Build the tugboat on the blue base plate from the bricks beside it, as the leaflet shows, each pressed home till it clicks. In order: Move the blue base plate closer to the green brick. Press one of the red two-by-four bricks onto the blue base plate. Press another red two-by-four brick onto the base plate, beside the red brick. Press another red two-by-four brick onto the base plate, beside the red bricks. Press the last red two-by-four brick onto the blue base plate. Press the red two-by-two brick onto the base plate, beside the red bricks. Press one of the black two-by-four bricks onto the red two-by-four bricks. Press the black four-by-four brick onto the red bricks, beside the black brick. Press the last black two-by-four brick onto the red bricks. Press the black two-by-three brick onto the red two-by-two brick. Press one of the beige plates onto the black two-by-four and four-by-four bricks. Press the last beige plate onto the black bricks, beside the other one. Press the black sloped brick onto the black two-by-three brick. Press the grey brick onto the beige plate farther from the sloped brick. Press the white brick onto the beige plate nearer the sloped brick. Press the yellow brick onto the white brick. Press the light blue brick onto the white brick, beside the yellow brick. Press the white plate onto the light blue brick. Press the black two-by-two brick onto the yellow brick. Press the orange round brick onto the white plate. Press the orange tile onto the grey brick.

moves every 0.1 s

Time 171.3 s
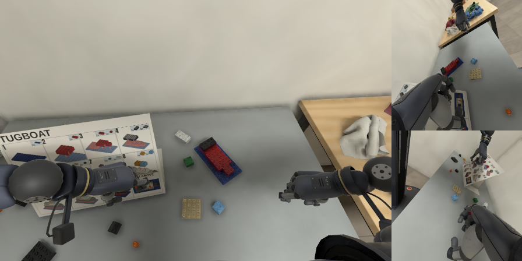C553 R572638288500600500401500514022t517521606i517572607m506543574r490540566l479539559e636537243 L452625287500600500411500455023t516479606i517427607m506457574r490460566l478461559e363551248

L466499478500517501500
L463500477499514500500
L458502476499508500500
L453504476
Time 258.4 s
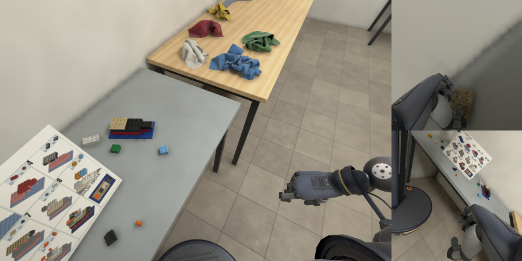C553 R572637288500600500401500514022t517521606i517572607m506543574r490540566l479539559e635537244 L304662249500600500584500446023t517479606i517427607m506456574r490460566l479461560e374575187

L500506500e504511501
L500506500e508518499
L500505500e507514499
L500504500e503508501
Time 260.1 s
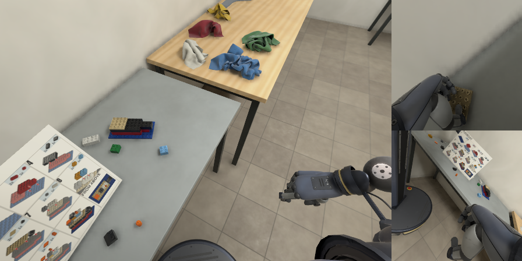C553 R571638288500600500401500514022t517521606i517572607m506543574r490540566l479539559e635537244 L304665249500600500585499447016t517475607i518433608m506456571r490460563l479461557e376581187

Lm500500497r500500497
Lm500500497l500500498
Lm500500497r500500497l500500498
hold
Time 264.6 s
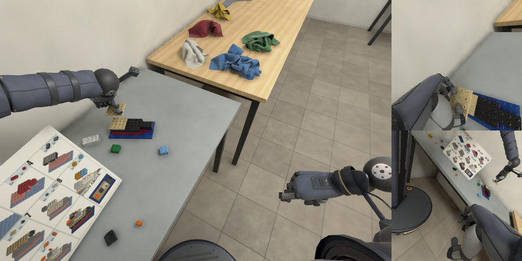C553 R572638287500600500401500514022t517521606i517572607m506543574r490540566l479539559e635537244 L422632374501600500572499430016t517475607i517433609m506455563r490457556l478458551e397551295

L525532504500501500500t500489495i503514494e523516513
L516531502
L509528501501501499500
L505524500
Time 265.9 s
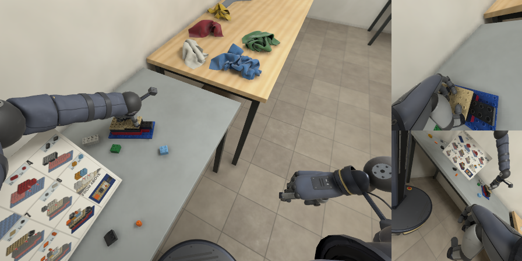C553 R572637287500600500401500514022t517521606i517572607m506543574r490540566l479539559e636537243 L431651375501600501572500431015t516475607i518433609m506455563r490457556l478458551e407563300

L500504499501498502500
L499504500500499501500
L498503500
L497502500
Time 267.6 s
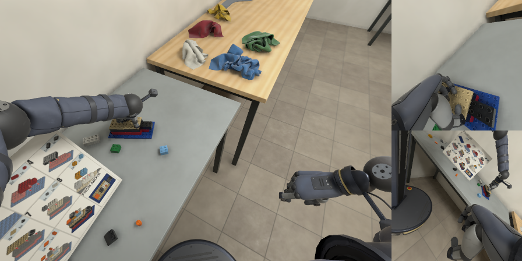C553 R571637288500600501401500514022t517521606i517572607m506543574r490540566l479539559e635537245 L430653376500600502573501432016t516475606i518433608m506455563r490457556l478458551e408564301

L499525500498500499500
L498530500
L498532499
hold
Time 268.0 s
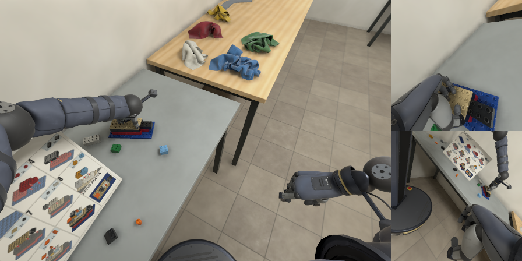C552 R571638289500600501401500514022t517521606i517572607m506543574r490540566l479539559e634537246 L430654378501600503573501432016t515475605i517432607m506455563r490457556l478458551e408566303

L498531499
hold
L498531499
R496500506t499498500i499503500 L498529499t502491498i502510497
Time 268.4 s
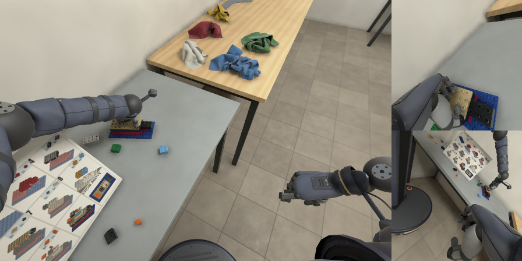C552 R571638289500600501401500514022t517521606i517572607m506543574r490540566l479539559e635537246 L430654378502600502573500432016t515475605i517433607m506455563r490457556l478458551e408566303

R486500508499501500500 L498515499t501497499i501504499
R475499509499502500500 L498502499499500502500t500501500i500499500
R465498509499504499500 L499499500t499503500i499498500
R458497506500505500500 Lt499505501i499496500
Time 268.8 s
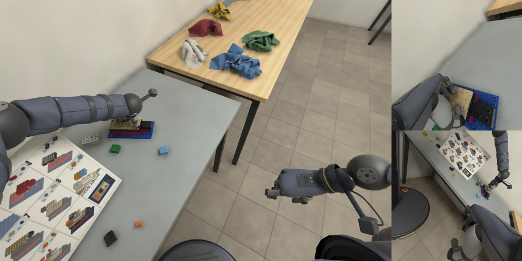C553 R560637289501600500402501518025t516519606i516575607m506543574r490540566l479539559e636541247 L430653375500600501573500432018t515476606i517431607m506455563r490457556l478458551e408564299

R452497505500506500500 L500499498t499504500
R449497506500506500500 L501498498
R448497508501507500500 L500493500t500500499i500498500m500500501r500501501l500500501e499492501
R448497508501508500500 L499485501t501500500m500501505r500502504l500502504e496486500
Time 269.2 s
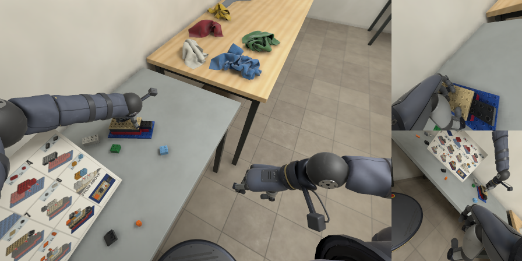C553 R537636292501600500404501527025t516519606i516575607m506543574r490540566l479539559e634560261 L430651374500600501573501432023t515479605i517428607m506455563r490457556l478458551e407563300

R448497507500509500500 L499475496m500501506r500501503l500501503e490481497
R448498505500509501500 L499468490m500500506r500502506l501502505
R447498502501508501500 L498461485t501500501m500500506r500501504l500500503
R447499499500508500500 L497457480m500500505r500500504l500500503
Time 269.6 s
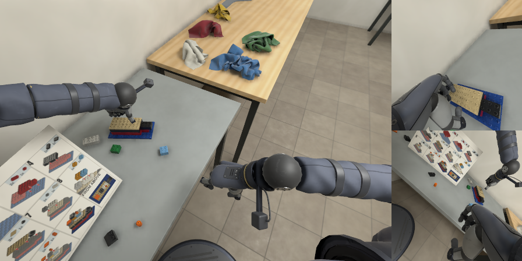C553 R514635294500600500408500539025t516519606i516575607m506543574r490540566l479539559e619587276 L429636370500600502573501432023t516479606i517427607m506456571r490459562l478460556e401555297

R447499496500509500500 L496455476r500500503l500500502e478469486
R447499494501508500500e439547525 L496455474m500500502
R448499492501508500500e435538519 L497455472498500500500r500500502l501500501
R448500489500508500500e434533512 L497455472r500500502l501500501
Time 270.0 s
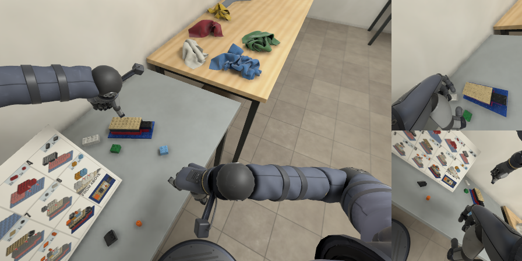C553 R491635291500600500414500551025t516519606i516575607m506543574r490540566l479539559e593607287 L428616358500600501573501432022t516479607i517427607m506456574r490459565l478460558e391541290

R449501486500508500500 L497456473
R449501485500508500500 L497456473r500501501
R450501482500508500500 L496456473l500501501
R451502480501508500500 L496456473
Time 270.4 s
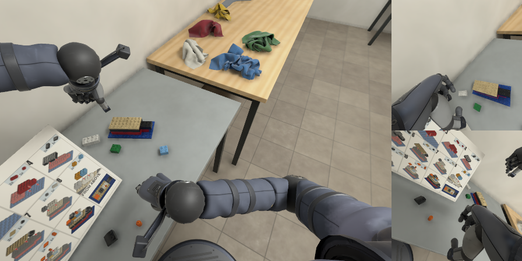C553 R468635284500600499421501561025t516519606i516575607m506543574r490540566l479539559e563618287 L426596346500600501573501432022t516479607i517427607m506456574r490460566l479461559e383531281

R452504479501508500500 L497459475e489479479
R452506479500507500500e447504488 L498465478
R454511479500507501500e452495496 L499472483
R458514482500507501500e458494494 L499480488
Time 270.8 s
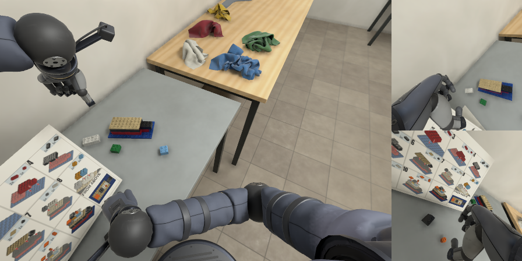C553 R447639275500600500429500570025t516519606i516575607m506543574r490540566l479539559e539620283 L426582337500600501573501432022t516479607i517427607m506456574r490460566l479461560e379524273

R473511489e475498492 L499489494
R490505496500501500500
R500501500
hold
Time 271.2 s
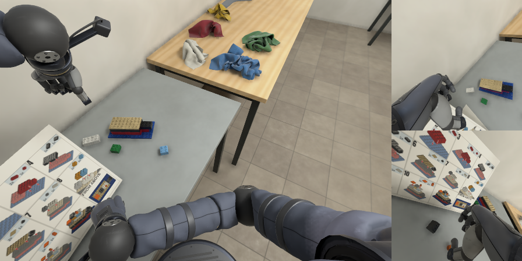C553 R443641273501600500431501572025t516519606i516575607m506543574r490540566l479539559e532619281 L425580336500600500573500432022t516479607i517427607m506456574r490460566l479461560e379523271

hold
hold
hold
B500500505
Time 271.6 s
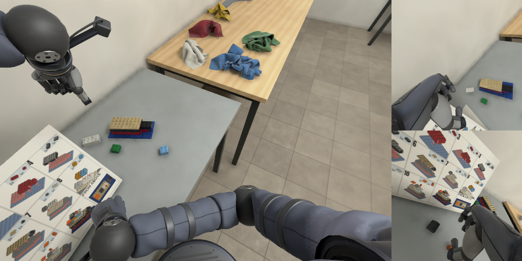C553 R443641273501600500430501572025t516519606i516575607m506543574r490540566l479539559e532619281 L425580336500600500573500432022t516479607i517427607m506456574r490460566l479461560e379523271

B500500513
B500500523
R499500499 B499500532
L498500499 B500500541
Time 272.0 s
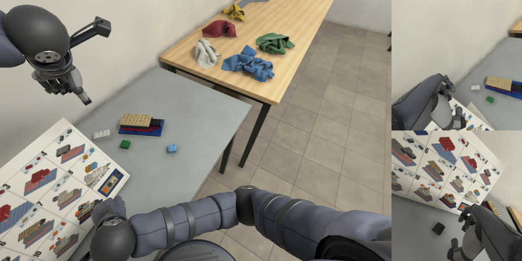C553 R443641273500600500430501572025t516519606i516575607m506543574r490540566l479539559e533619280 L425580336500600500573500432022t516479607i517427607m506456574r490460566l479461560e380523273

B500500548
B500500557
R500500499 L500500499 B500500563
B501500568
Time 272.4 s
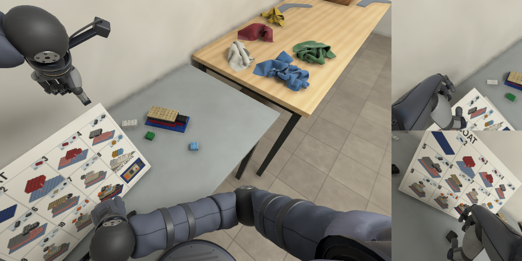C553 R443641273500600500430501572025t516519606i516575607m506543574r490540566l479539559e534619279 L425580336500600500573500432022t516479607i517427607m506456574r490460566l479461560e380523274

L499499499 B501500572
B501500576
B501500578
B501500579
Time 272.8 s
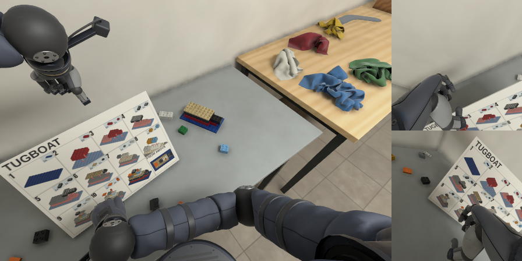C553 R443641273501600500430501572025t516519606i516575607m506543574r490540566l479539559e534619279 L425580336500600500573500432022t516479607i517427607m506456574r490460566l479461560e380523275

B501500579
B501500578
B501500576
B501499572
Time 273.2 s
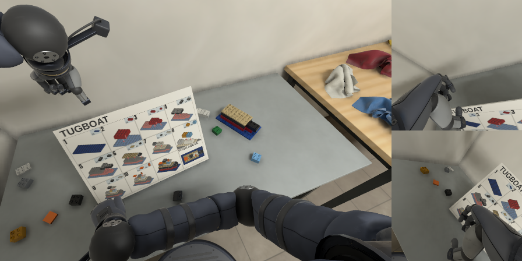C553 R443641273501600500430501572025t516519606i516575607m506543574r490540566l479539559e534619279 L425580336500600500573500432022t516479607i517427607m506456574r490460566l479461560e380523274

B501499567
B501499562
L501500500 B501499556
B501499548
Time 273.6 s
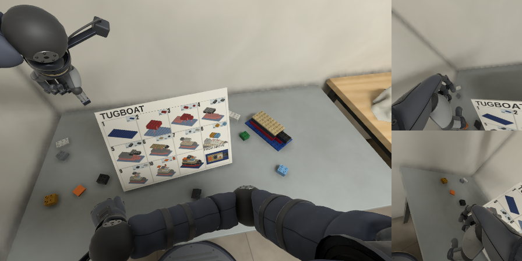C553 R443641273501600500430501572025t516519606i516575607m506543574r490540566l479539559e533619280 L425580336500600500573500432022t516479607i517427607m506456574r490460566l479461560e380523273

B501499540
B501499532
R501500501 L502500501 B501499523
B501499513
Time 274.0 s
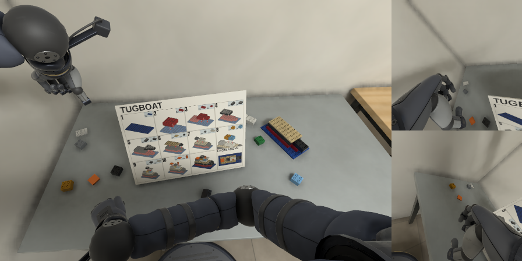C553 R443641273501600500430501572025t516519606i516575607m506543574r490540566l479539559e533619280 L425580336500600500573500432022t516479607i517427607m506456574r490460566l479461560e379523272

L502500501
hold
hold
hold
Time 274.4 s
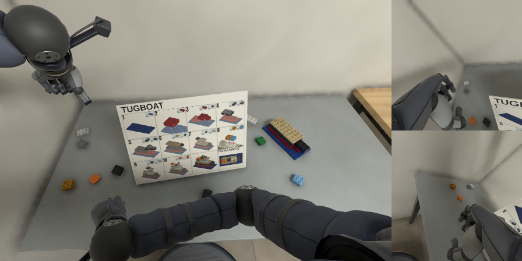C553 R443641273500600500430501572025t516519606i516575607m506543574r490540566l479539559e532619280 L425580336500600500573500432022t516479607i517427607m506456574r490460566l479461560e379523271

hold
R510501504500503500500 B500500500
R521503509500507500500
R530505512500511500500
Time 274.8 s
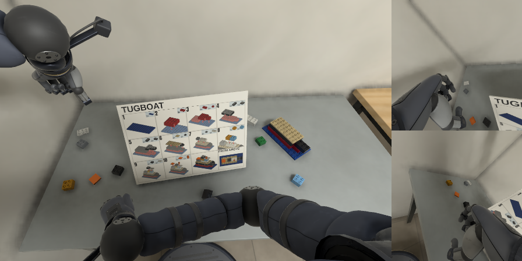C553 R449642276500600500436501577025t516519606i516575607m506543574r490540566l479539559e536621280 L425580336500600500573500432022t516479607i517427607m506456574r490460566l479461560e379523271

R535505515500514500500
R537505516500516500500e528505498
R536506515500517500500e527504498
R535506515500517500500
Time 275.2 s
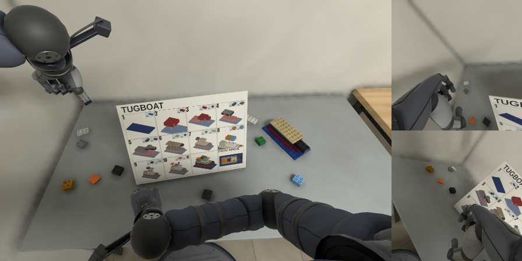C553 R465645283500600499457500590025t516519606i516575607m506543574r490540566l479539559e549623279 L425580336500600500573500432022t516479607i517427607m506456574r490460566l479461560e379523271

R535506515500517499500
R535506514500518499500
R534505514501518500500
R533505514501517500500e522501495
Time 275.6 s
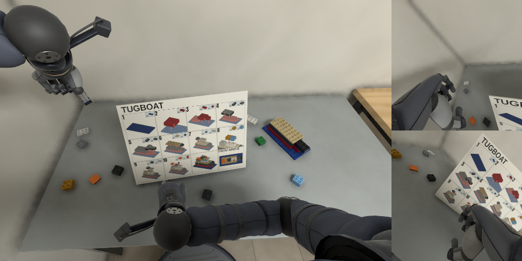C553 R480647289499600500482500598025t516519606i516575607m506543574r490540566l479539559e560625275 L425580336500600500573500432022t516479607i517427607m506456574r490460566l479461560e379523271

R533505514500517499500e521500496
R534506515500517499500e521500494
R535506515500517499500e523499492
R536508515500517500500e524498491
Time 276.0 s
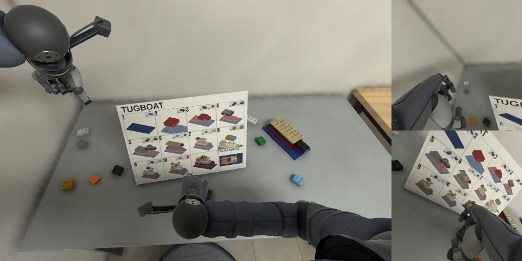C553 R496649296500600500509500600025t516519606i516575607m506543574r490540566l479539559e570625273 L425580336500600500573500432022t516479607i517427607m506456574r490460566l479461560e379523271

R535510515500516500500e524498491
R531513513500514499500e521498491
R525515511501512499500e517498491
R516518507501509500500e511499492
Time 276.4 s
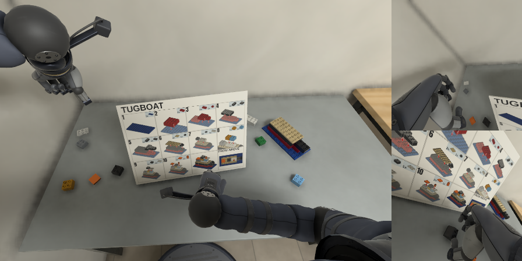C553 R508656301500600500529500596025t516519606i516575607m506543574r490540566l479539559e579624268 L425580336500600500573500432022t516479607i517427607m506456574r490460566l479461560e379523271

R509519503500506500500
R504515501500503500500
R501511501
R500506500
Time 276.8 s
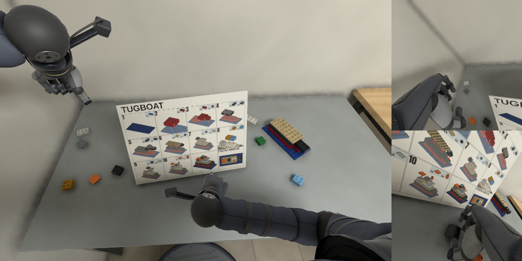C553 R510662302500600500533500595025t516519606i516575607m506543574r490540566l479539559e581624266 L425580336500600500573500432022t516479607i517427607m506456574r490460566l479461560e379523271

hold
hold
R499502499
R499505498500501499500
R499506498
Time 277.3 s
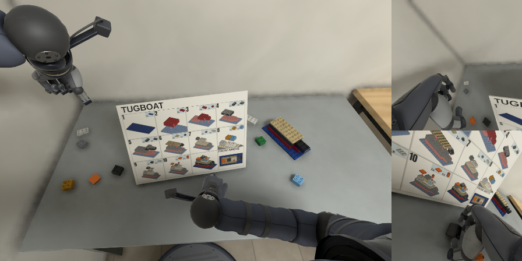C553 R510663301500600500533500594025t516519606i516575607m506543574r490540566l479539559e581624265 L425580336500600500573500432022t516479607i517427607m506456574r490460566l479461560e379523271

R499506499500500500500
R500505500
R501504500
hold
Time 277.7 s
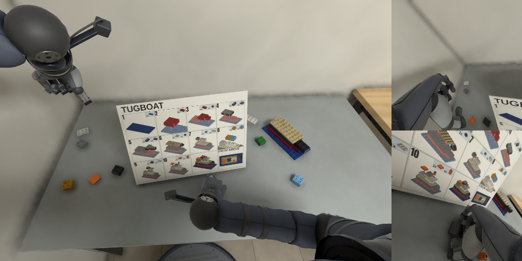C553 R509665301500600500533500594025t516519606i516575607m506543574r490540566l479539559e581625265 L425580336500600500573500432022t516479607i517427607m506456574r490460566l479461560e379523271

hold
hold
hold
R501501500t500501500i500498500
R502501500499501500500t501504500i501495500
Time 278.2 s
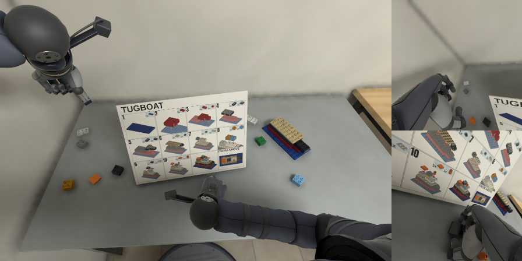C553 R510665301500600500533500594024t516519606i516574607m506543573r490540566l479539559e581625265 L425580336500600500573500432022t516479607i517427607m506456574r490460566l479461560e379523272

hold
R501501500500501501500i501495500
Rt500502500i500495500
hold
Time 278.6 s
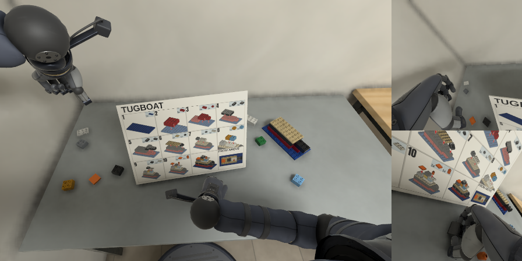C553 R510665301500600500534500594017t517523606i517568608m506543573r490540566l479539559e581625265 L425580336500600500573500432022t516479607i517427607m506456574r490460566l479461560e379523272

Rt501503500i499500500
Rt501503500i500501500
R500501499t500504499i501495498m500501500r500500499l500500499
Rt500509497i502488495m500500497r500500497l500500497
Rt501514495i503484493l501500497
Rm500500497r500500497
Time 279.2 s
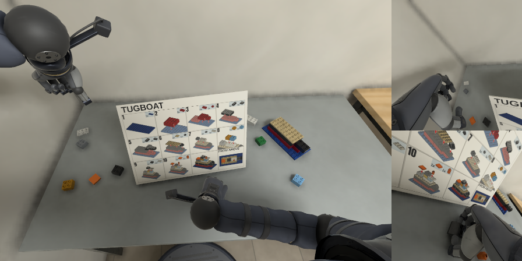C553 R510665301500600500534500594015t517525606i517567607m506543571r490540563l479539557e581625264 L425580336500600500573500432022t516479607i517427607m506456574r490460566l479461560e379523271

Rt501515495i503484493m500500497r500500497l501501498
Rm500500497l501500498
Rm500500497r500500497l500500498
R500500500m500500497r500500497l500500498
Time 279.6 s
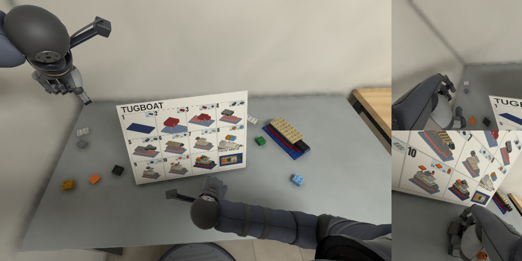C553 R510665301500600500534500594015t517525606i518567608m506544567r490540560l479540554e581625264 L425580336500600500573500432022t516479607i517427607m506456574r490460566l479461560e379523272

R500493500
R501485500500499500500t501513495i502485493m500500497r500501497l500501498
R507478504500493500500t500508497i501490496l500501498e512491511
R515476507500486500500t500506497i501492497m500501498e527483515
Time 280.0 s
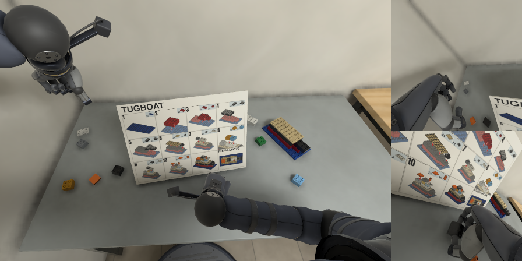C553 R512658302500600500527500596015t517525607i517567608m506544564r490541557l479541552e583623267 L425580336500600500573500432022t516479607i517427607m506456574r490460566l479461560e379523272

R523481511500483500500r499501499l500501499
R528487513500482500500m500501499l500501499
R529491513500482500500r500501499
R528493513500482500500
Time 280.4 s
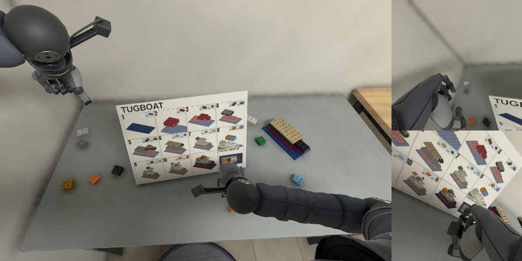C553 R524652308500600500500500600016t517525607i517567608m506545563r490542556l478542551e602611270 L425580336500600500573500432022t516479607i517427607m506456574r490460566l479461560e379523271

R527495512500482500500
R526496513500482501500r499501499
R525497512500482501500t500507497i502490496
R525497512500482501500t500509496i502489495
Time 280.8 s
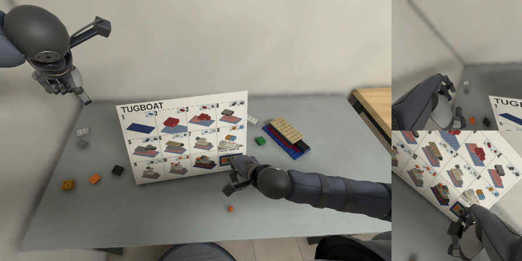C553 R535651313500600500472500596016t517525607i517567608m506545563r490542556l478542551e619593269 L425580336500600500573500432022t516479607i517427607m506456574r490460566l479461560e379523271

R525497512500482500500t500511496i502487494r500501500
R524497511500482500500t500512495i502486493
R523497511499482501500t500514494i503484492
R524498511499482501500t501515494
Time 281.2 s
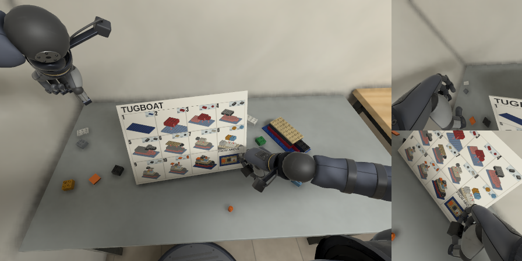C553 R546650318500600499446501584016t517525607i517567608m506545563r490543556l478542551e628577266 L425580336500600500573500432022t516479607i517427607m506456574r490460566l479461560e379523271

R524497511500482501500
R523497511500482500500
R523497511500482500500
R523497511500482500500
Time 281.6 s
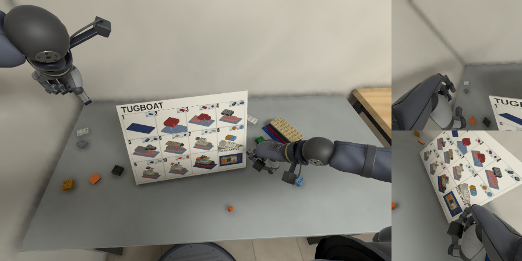C553 R557648323500600499425501567016t517525607i517567608m506545563r490543556l478542551e632566265 L425580336500600500573500432022t516479607i517427607m506456574r490460566l479461560e379523271

R523497511500482500500
R523497511500482500500
R523497511500482501500
R522497510499481501500
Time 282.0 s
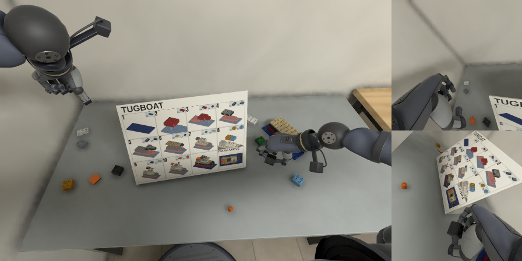C553 R567647328500600499410501544016t517525607i517567608m506545563r490543556l478542551e632562264 L425580336500600500573500432022t516479607i517427607m506456574r490460566l479461560e379523271

R522497511499481500500
R522497511500481500500
R523497511500482500500t500513494i503485493
R524497511500482500500t500514494
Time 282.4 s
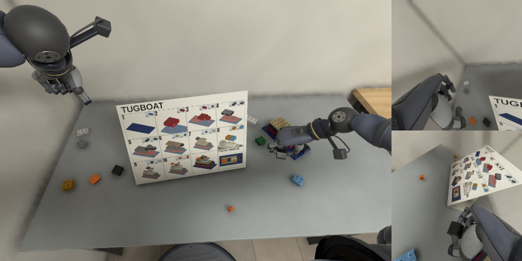C553 R577646333500600499402500517016t517525607i517567608m506545563r490543556l478542551e631564267 L425580336500600500573500432022t516479607i517427607m506456574r490460566l479461560e379523271

R524497511500481500500t500510496i502488495
R524497512500481500500t500506498i501492497
R525497512499482500500t500507497i501490496e492505516
R526497512499482499500i502491496
